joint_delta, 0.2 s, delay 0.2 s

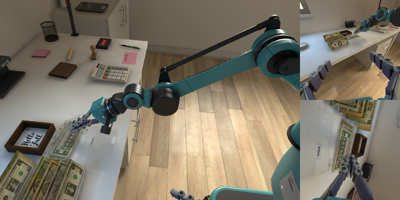R joints -3 58 124 10 35 85, 911 -104 808, 81 14 -56, 57 -2 82, 0. L joints 19 29 160 65 54 115, 597 171 866, 79 -51 -34, -49 -86 16, 116. Torso joints 7. Camera 626 342 1401, 4 -73 -69, -99 -10 5

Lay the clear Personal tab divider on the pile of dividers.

R500502479491539511516
